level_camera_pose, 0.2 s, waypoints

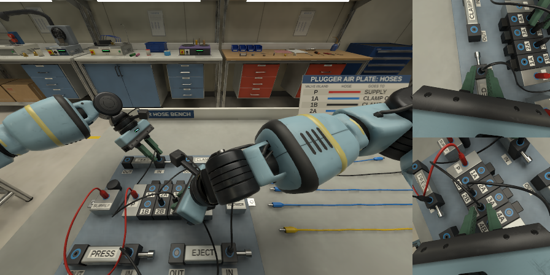R -72 365 166, -54 82 18, 33 1 95, 23. L -179 367 331, 55 81 -19, -34 1 -94, 23. Base. Head -1 41. Camera 429, 0 65 76, 100 0 0
R482591292446582518533501595023 L455592333555581481466501406023 B500500500 E500500

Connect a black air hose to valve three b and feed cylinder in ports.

R482592292
